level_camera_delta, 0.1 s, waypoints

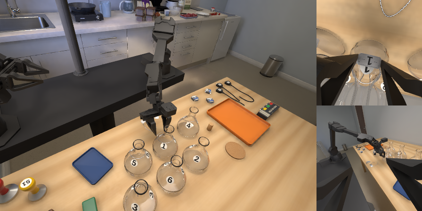R -350 297 430, 94 23 24, 27 -8 -96, 66. L 59 522 415, 21 87 -44, 87 4 50, 44. Camera 591, 6 67 74, 100 -9 0

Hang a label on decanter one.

R500500500500500500500 L500500500499501500512
